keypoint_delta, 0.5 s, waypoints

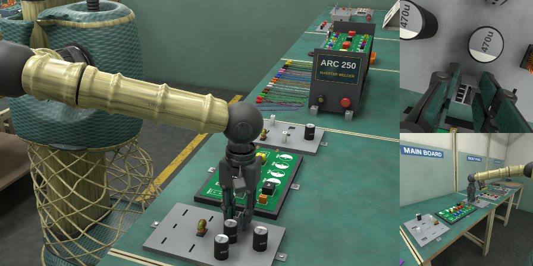R 85 613 851, 0 100 0, -92 0 38, 27. Base. Camera 639, 0 43 90, 100 0 0

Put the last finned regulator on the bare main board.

R500500499475499511525499490
